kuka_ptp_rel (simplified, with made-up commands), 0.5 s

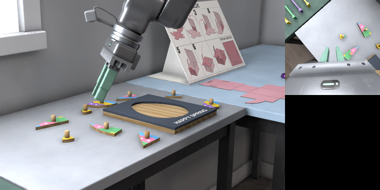R joints 4 47 99 -129 -27 -98, 613 77 904, 29 33 -90, 75 -66 0, 22. Torso joints 491. Camera 24 795 1158, 53 -80 -27, -83 -55 0

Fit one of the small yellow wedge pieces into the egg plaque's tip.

PTP_REL {A1 4.36, A2 8.29, A3 -11.70, A4 -1.47, A5 -14.50, A6 -17.87}
